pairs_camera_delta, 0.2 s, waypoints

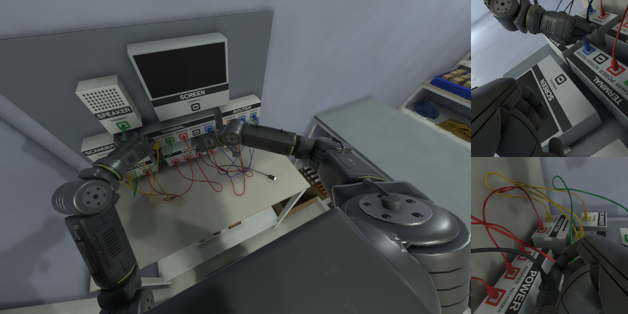R -129 -41 679, -24 1 97, -92 31 -23, 7, tips 15 25 91, 15 53 93, 6 38 53, -8 36 47, -18 35 43. L -294 -50 465, -46 -58 67, -88 37 -29, 14, tips 14 -21 90, 14 -58 91, 5 -37 62, -8 -34 55, -18 -33 50. Base. Head -25 52. Camera 1576, 0 -61 -79

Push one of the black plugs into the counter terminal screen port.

R: position x=-39 y=-45 z=+42 rotation rx=-1.6 ry=-1.0 rz=-1.6 grip=-7 thumb thumb_x=+3 thumb_y=+26 thumb_z=-18 index index_x=+6 index_y=-27 index_z=-21 middle middle_x=+0 middle_y=+0 middle_z=+0 ring ring_x=+0 ring_y=-1 ring_z=+1 little little_x=+1 little_y=+0 little_z=+0 | L: position x=+0 y=+0 z=+0 rotation rx=+0.2 ry=+0.1 rz=+0.0 grip=+1 thumb thumb_x=+0 thumb_y=+0 thumb_z=+0 index index_x=+0 index_y=+0 index_z=+0 middle middle_x=+0 middle_y=+0 middle_z=+0 ring ring_x=+0 ring_y=-1 ring_z=-1 little little_x=+0 little_y=+0 little_z=+0 | base forward=+0 left=+0 turn_left=+0.0
